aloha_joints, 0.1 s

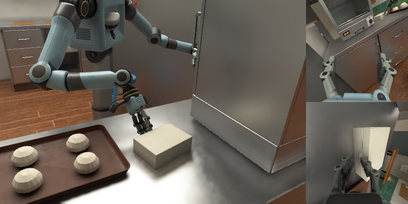R joints -9 44 111 11 -68 -38, 454 -504 36, 57 -37 -73, 62 -39 68, 21. L joints 33 31 39 109 -88 51, 566 352 76, 41 -90 -14, -85 -32 -43, 104. Torso joints 539. Camera 678 -1247 542, -24 87 -44, 96 28 3
[0.568, 0.548, 0.682, 1.902, -1.538, 0.896, 1.00, -0.156, 0.772, 1.943, 0.189, -1.182, -0.657, 0.20, 0.539]

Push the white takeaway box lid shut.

[0.571, 0.547, 0.679, 1.899, -1.538, 0.896, 1.00, -0.150, 0.763, 1.931, 0.191, -1.180, -0.668, 0.19, 0.539]
